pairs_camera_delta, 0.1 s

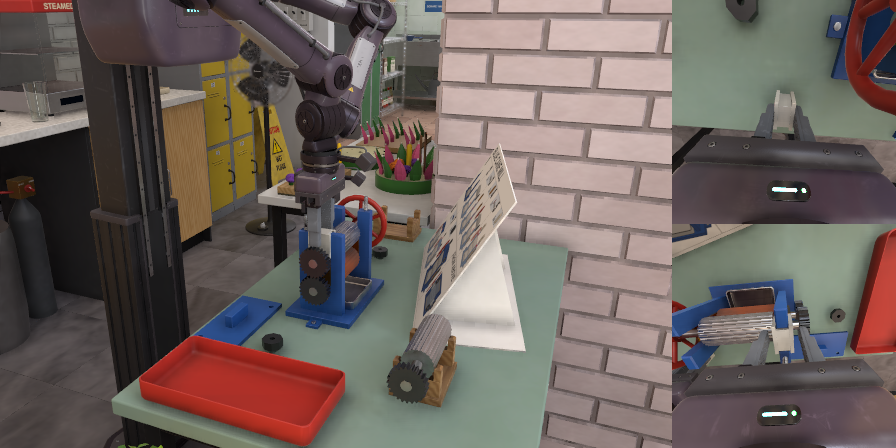R -26 19 1069, 0 94 34, -39 32 -87, 43. L -32 29 1357, 0 94 35, -39 32 -86, 25. Base. Camera 552, 0 -94 -35

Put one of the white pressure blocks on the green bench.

R: position x=+0 y=+0 z=+0 rotation rx=+0.0 ry=+0.1 rz=+0.0 | L: position x=+0 y=+10 z=+3 rotation rx=-0.2 ry=+0.0 rz=+0.0 grip=-25 | base forward=+0 left=+0 turn_left=+0.0
